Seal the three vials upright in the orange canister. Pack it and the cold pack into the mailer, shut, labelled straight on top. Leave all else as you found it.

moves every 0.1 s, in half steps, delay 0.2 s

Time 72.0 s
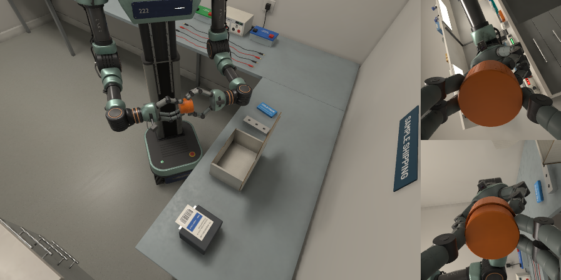C554 R484661406594500534498600506045t500469645i512530646m488531647e403654461 L494661410406500467515589458051t500535645i512467646m488467646e522654504

L499498503495500498500
R498498501505500502500
hold
R501498502 L501498502493500498500
hold
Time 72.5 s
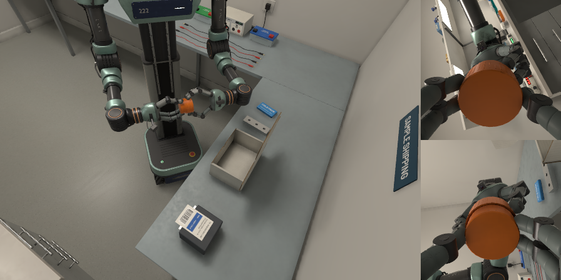C554 R484661406594500534497600508045t500469645i512530646m488531647e403654461 L494661410406500467515589457051t500535645i512467646m488467646e522654504

hold
R496498501t500517496i500486497m500485497 L499498503495500498500
Rt500502500i500499500m500498500
R496500501t500499500i500501500m500501500
R491500499t500498500i500503500m500502500
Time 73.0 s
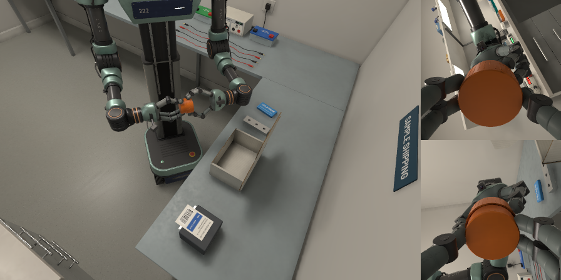C554 R484661406594500534497600508045t500469645i512531646m488532647e403654461 L494661410406500467516588456051t500535645i512467646m488467646e522654504

R472498493t500497500i500503500m500503500
R451498484501500502500t500494500i500507500m500506500
R434504478489504510500t500486500i500514500m500513500
R428508471475506520500 L498498501500500500500
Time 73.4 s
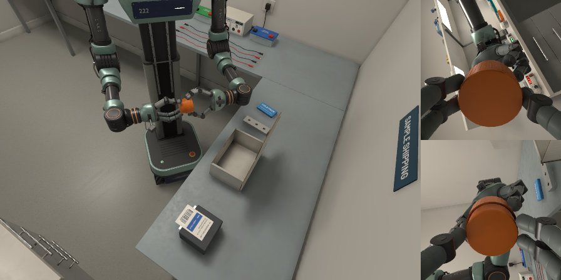C554 R482661405594500534497600509050t500466645i512533647m488534647e400654460 L494661410406500467516588455051t500535645i512467646m488467646e522654504

R440510475463508527500
R454514479459510532500 L501498502502500499500
R460516483458512535500 L515502499505498492500
R461516482456512536500 L530506495510498481500
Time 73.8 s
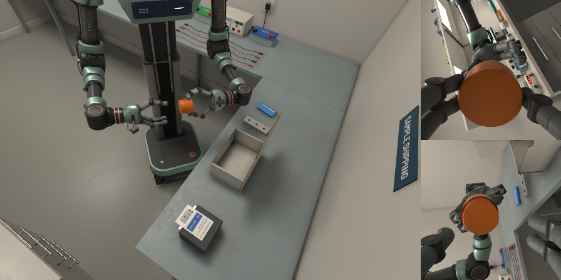C554 R467663399594518529484598494076t500453645i512546647m488546647e386652458 L494661410406500467516588455051t500535645i512467646m488467646e522654504

R461516482455512534500 L547510489514498469500
R461516482457512533500 L558514483516496462500
R461516482457512533500 L563516481518496457500
R461516482457512533500 L561518481518496457500
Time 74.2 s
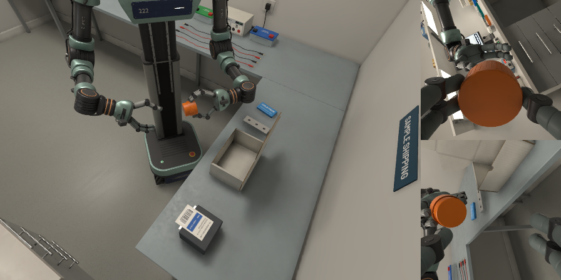C554 R458668394587548510458584467078t500452645i512547647m488547647e375649461 L499663408407515467528588461051t500535645i512467646m488467646e527653503

R461518482458512535500 L561516481518496457500
R462518484458512535500 L561516481520496456500
R462518484456512536500 L563518481519496454500
R464520483455512534500 L563520481517496455500
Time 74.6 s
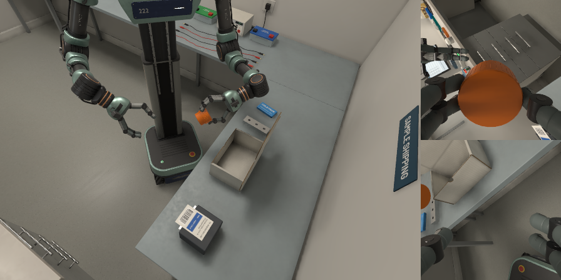C554 R450672389572567484436557448078t500452645i512547647m488547647e369646467 L513668404418547468556579473051t500535645i512467646m488467646e535651497

R464520483457512533500 L563518481517496455500
R465518485462510531500 L561518480519496454500
R472512487471508526500 L561518480519498454500
R479510491479506518500 L561520480519498454500
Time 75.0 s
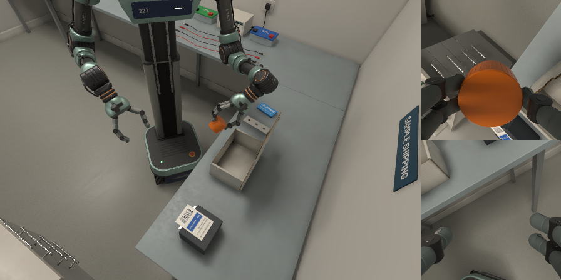C554 R441677385552573456421521442078t500452645i512547647m488547647e373648479 L527673399439575475579559485051t500535645i512467646m488467646e537648487

R490506497488504509500 L561520480519496454500
L559520480518496457500
L557518481518496457500
L551518483515496460500
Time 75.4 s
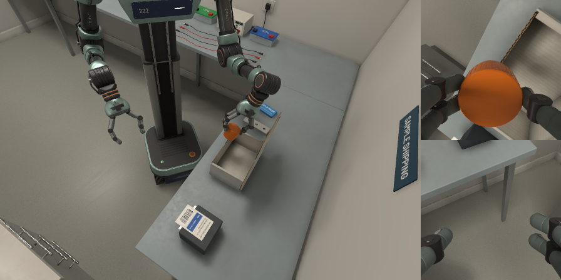C554 R437679382540571442417500444078t500452645i512547647m488547647e379649487 L541679395468594486595531493051t500535645i512467646m488467646e534644475

L539514485512498468500
L529510491509498478500
L514502497
L504498500500500496500
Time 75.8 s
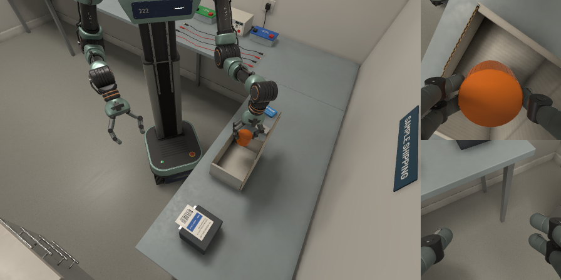C554 R437679382539571442417500444078t500452645i512547647m488547647e379649487 L553683391495600497600505498051t500535645i512467646m488467646e530640466

hold
hold
L498518505
L498540505
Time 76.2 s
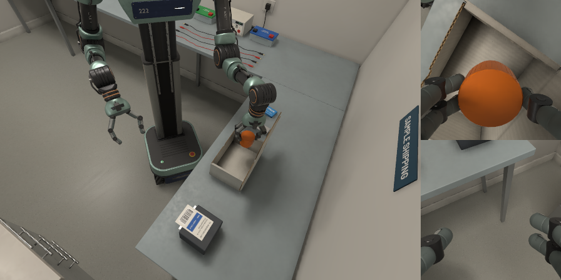C554 R437679382540571442417500444078t500452645i512547647m488547647e379649487 L555683390500600499600500498051t500535645i512467646m488467646e530639465

L498564505
L501578502t500468490m500525494
L501576502
L501566502
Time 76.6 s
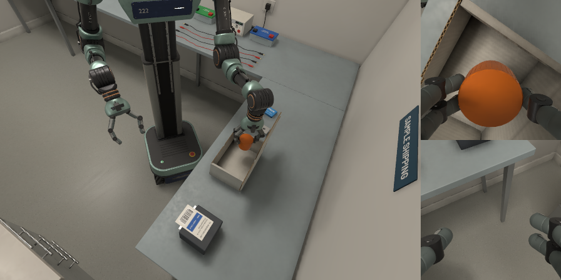C554 R437679382540571442417500444078t500452645i512547647m488547647e379649487 L555692390500600499600500498051t500535645i512467646m488467646e529640466

L499550503
L499532503
L499522503
L501516502
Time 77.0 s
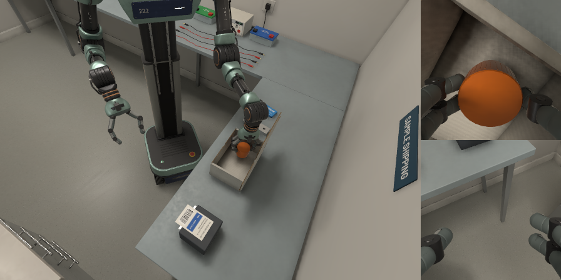C554 R437679382540571442417500444078t500452645i512547647m488547647e379649487 L555706390500600499600500498051t500535645i512467646m488467646e529640466

L501508502
hold
hold
Lt500483496i500513497m500513497
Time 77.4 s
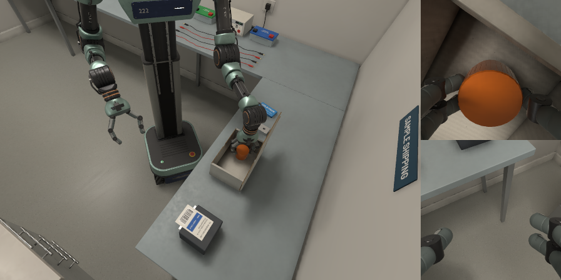C554 R437679382540571442417500444078t500452645i512547647m488547647e379649487 L555710390500600499600500498051t500535645i512467646m488467646e530640466

L501496502t500499500i500501500m500501500
Lt500501500i500499500m500499500
L499492503t500503500i500498500m500498500
L499472503t500503500i500497500m500497500
L499446503t500507500i500492500m500492500
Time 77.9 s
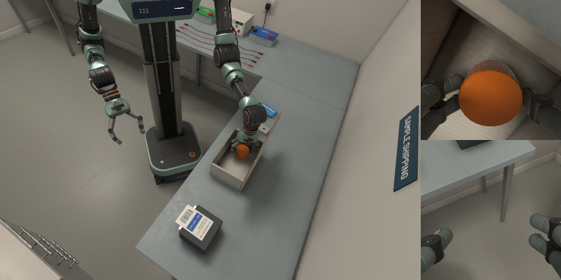C554 R437679382540571442417500444078t500452645i512547647m488547647e379649487 L555710390500600499600500498055t500537645i512465647m488465646e530640466

L499418503t500507500i500492500m500492500
L499404503t500505500
L499416503
L499440503
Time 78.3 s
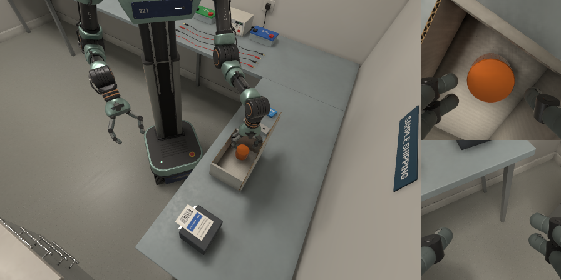C554 R437679382540571442417500444078t500452645i512547647m488547647e379649487 L555697391501600499600499498069t500544645i512458647m488458647e529641467

L499468503
hold
L501498502
hold
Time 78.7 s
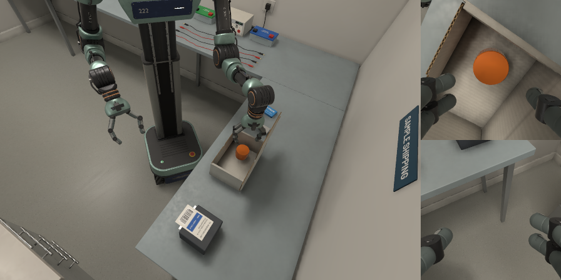C554 R437679382540571442417500444078t500452645i512547647m488547647e379649487 L555686391500600499600499498071t500545645i512457646m488457646e529640466

hold
hold
L513496525501494502500t500507500i500493500m500493500
L530492551503486503500
L547490576506480504500
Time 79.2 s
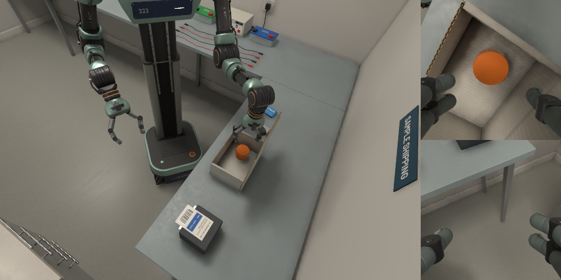C554 R437679382540571442417500444078t500452645i512547647m488547647e379649487 L555686391500600499600500498071t500545645i512457646m488457646e529640466

L559486595506474504500
L564486604507474506500
L565488606507476506500
L566494608508476505500
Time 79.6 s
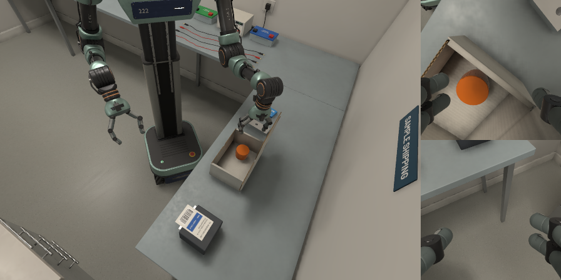C554 R437679382540571442417500444078t500452645i512547647m488547647e379649487 L564685405498600502599502512084t500551645i512450647m488450646e538644477

L562506605508474505500
R498498501 L564522602508472505500
L563538600508470505500
L560548599510466503500
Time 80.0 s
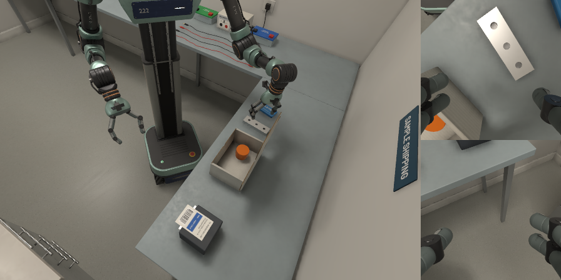C554 R437679382540571442417500444078t500452645i512547647m488547647e379649487 L578684427493600506595505531084t500551645i512450646m488450646e555643497

L557550596509462501500
L556548592511462500500
L550542582509464501500
L538532563506470500500
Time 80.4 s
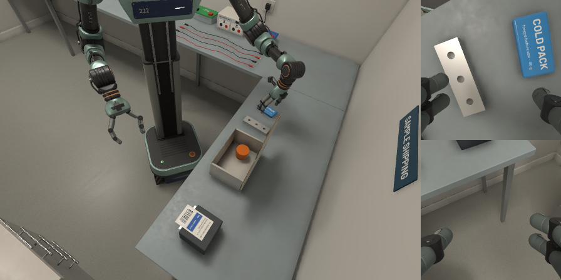C554 R437679382540571442417500444078t500452645i512547647m488547647e379649487 L591694449488599511584504554084t500551645i512450646m488450646e567636516

L525522544504480500500
L512510526504490499500
L503500508
L498498501
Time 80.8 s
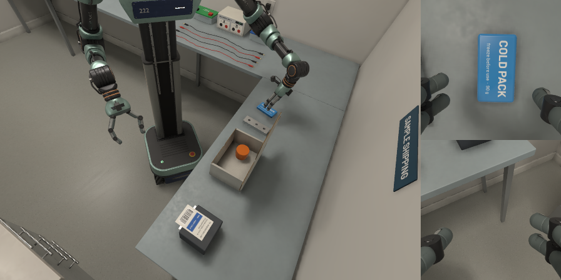C554 R437679382539571442417500444078t500452645i512547647m488547647e379649487 L600702463485598513570501571084t500551645i512450646m488450646e572630524

hold
hold
hold
hold
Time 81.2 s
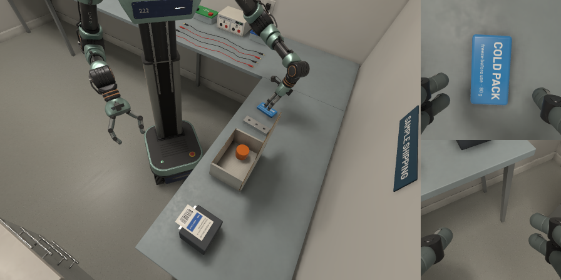C554 R437679382539571442417500444078t500452645i512547647m488547647e379649487 L601702464486598514569500572084t500551645i512450646m488450646e572630525

L496498501
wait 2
L498496501
hold
L495508504t500492500i500505500m500505500
L490528508
L486544509t500494500i500505500m500505500
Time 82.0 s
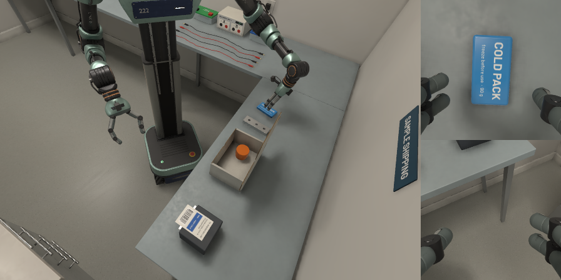C554 R437679382539571442417500444078t500452645i512547647m488547647e379649487 L600702464486598514570500572084t500551645i512450646m488450646e572630525

L487552511t500499500i500505500m500505500
L489550510
L490542508500500500500
L493526505i500503500m500503500
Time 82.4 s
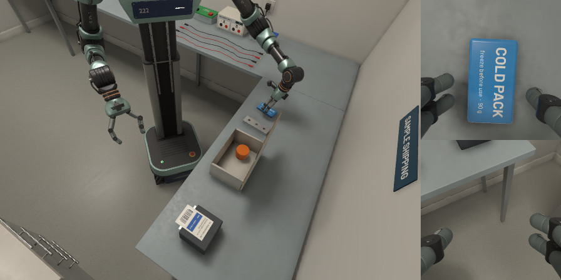C554 R437679382539571442417500444078t500452645i512547647m488547647e379649487 L598712465485598514570500572072t500545645i512456646m488456646e568633524

Lt500494500i500506500m500506500
L498500501t500498500i500502500m500502500
Li500499500m500499500
Lm500497500
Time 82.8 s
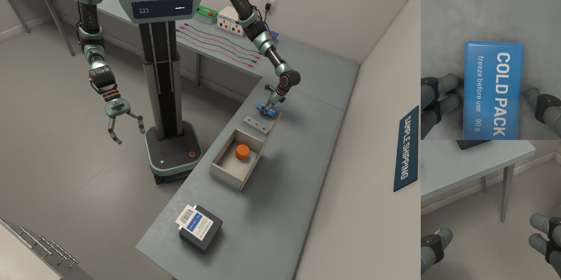C554 R437679382539571442417500444078t500452645i512547647m488547647e379649487 L597717466485598514570500572065t500543645i512460646m488460646e566636523

Lt500495500i500505500m500505500
Lt500495500i500505500m500505500
Lt500495500i500505500m500505500
Lt500495500i500505500m500505500
Lt500495500i500505500m500505500
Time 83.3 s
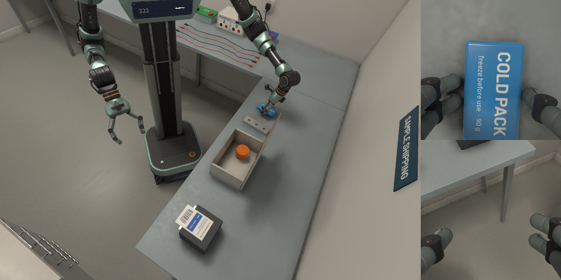C554 R437679382539571442417500444078t500452645i512547647m488547647e379649487 L597717466485598514570500572060t500539645i512463647m488463646e566636523

Lt500501500i500501500m500501500
Lt500496500i500503500m500502500
Lt500491498i500506499m500505499
Lt500487498i500508499m500508499
hold
L499484503t500488498i500510498m500510498
L499460503
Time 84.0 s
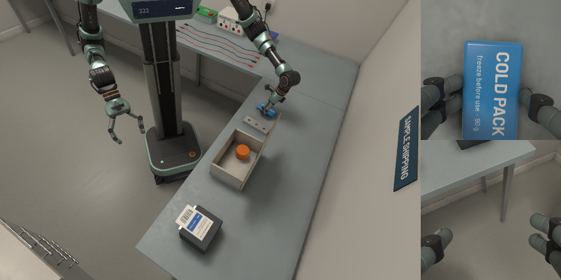C554 R437679382539571442417500444078t500452645i512547647m488547647e379649487 L597717466485598514570500572054t500536645i512465647m488465647e566636523

L494432496500496500500
L487408483499490498500m500509499
L471410457499478498500
L455430429497466497500
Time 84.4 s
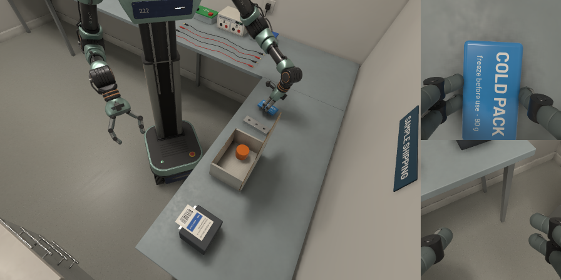C554 R437679382539571442417500444078t500452645i512547647m488547647e379649487 L597710466485598513569500573053t500536645i512466646m488466646e569633526

L445448409497456497500
L440456401499450496500
L439460399499448496500
L440462403498446494500
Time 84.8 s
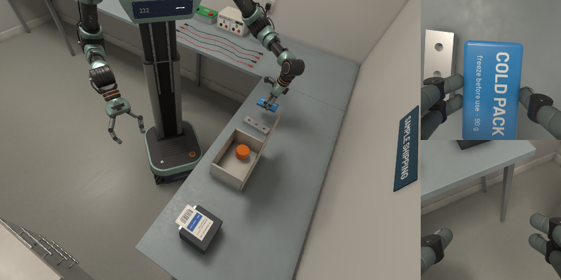C554 R437679382539571442417500444078t500452645i512547647m488547647e379649487 L589694452485599508551500586053t500536645i512466646m488466647e569633521

L441462405497444497500
L440466403497442499500
L440476403497440499500
L439486399498438501500
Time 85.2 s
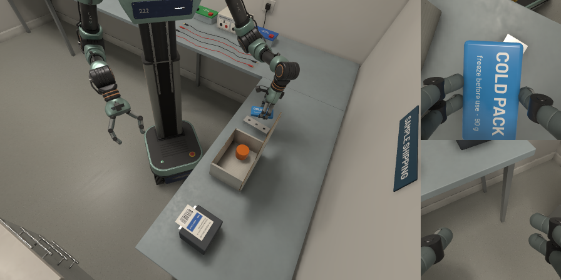C554 R437679382539571442417500444078t500452645i512547647m488547647e379649487 L576686430486599501512501599053t500536645i512466646m488466647e558642503

L438496397496436501500
L439502399497438503500
L439506399495438504500
L442508400495442504500
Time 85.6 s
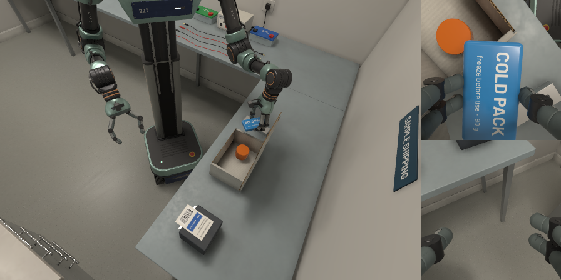C554 R437679382539571442417500444078t500452645i512547647m488547647e379649487 L564684408487599494467502595053t500536645i512466646m488466647e544645484

L440508401496444506500
L445506409496448506500
L454504423495456504500
L466502444497468503500
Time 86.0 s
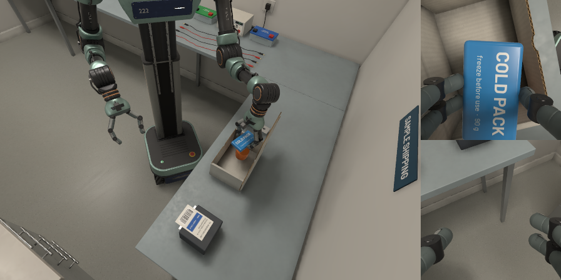C554 R437679382539571442417500444078t500452645i512547647m488547647e379649487 L552685388488598487434502575053t500536645i512466646m488466647e532641468

L482500468496482501500
L494498489498492501500
hold
L500498504
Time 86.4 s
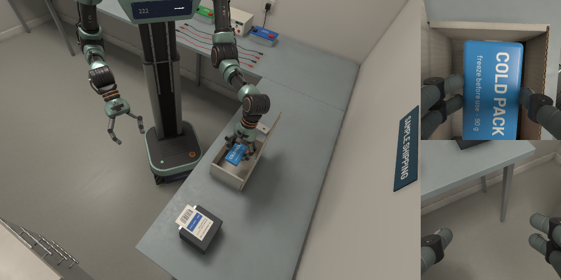C554 R437679382540571442417500444078t500452645i512547647m488547647e379649487 L543687372489598482415501552053t500536645i512466646m488466647e527636459

hold
hold
hold
L503498503
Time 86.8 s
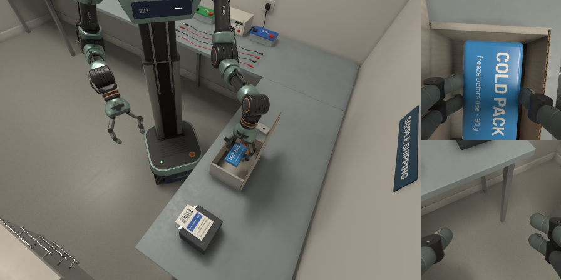C554 R437679382540571442417500444078t500452645i512547647m488547647e379649487 L543687372489598481414501551053t500536645i512466646m488466647e526636459

hold
hold
hold
L502518499
L504542499
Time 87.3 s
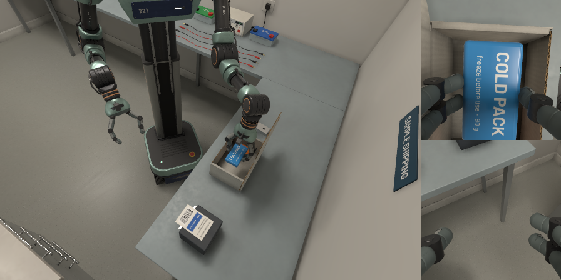C554 R437679382540571442417500444078t500452645i512547647m488547647e379649487 L543687372489598481414501551053t500536645i512466646m488466647e527636459

L502566499
L502580499
L501582502
L501574502
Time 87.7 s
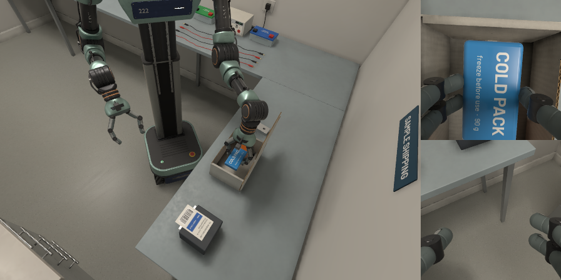C554 R437679382540571442417500444078t500452645i512547647m488547647e379649487 L544696371489598482414500551053t500536645i512466646m488466647e527635459

L501552502
L501534502
L499524503
L499516503
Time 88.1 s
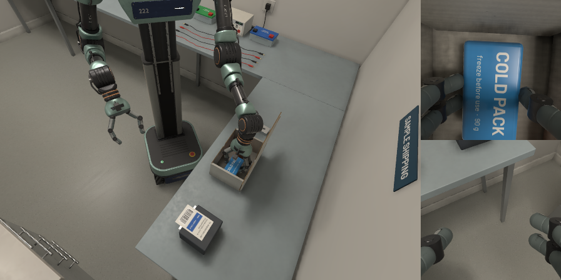C554 R437679382540571442417500444078t500452645i512547647m488547647e379649487 L544712371489598482414500552053t500536645i512466646m488466647e529632456

L499508503
hold
hold
R508492493494488502500t500505500i500496500m500497500 Lt500491499i500507499m500507499
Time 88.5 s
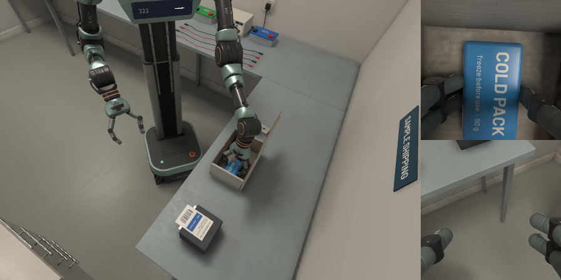C554 R437679382540571442417500444078t500452645i512547647m488547647e379649487 L544716371489598481414501552053t500536645i512466646m488466647e530630454

R517484483488474502500t500513500i500488500m500489500 L499494503t500497500i500502500m500502500
R526478471482458504500 Lt500501500i500499500m500499500
R533472462479446506500t500512500i500488500m500489500 L499492503t500502500i500498500m500498500
R535468457477442506500t500511500i500488500m500488500 L500476504t500503500i500497500m500497500
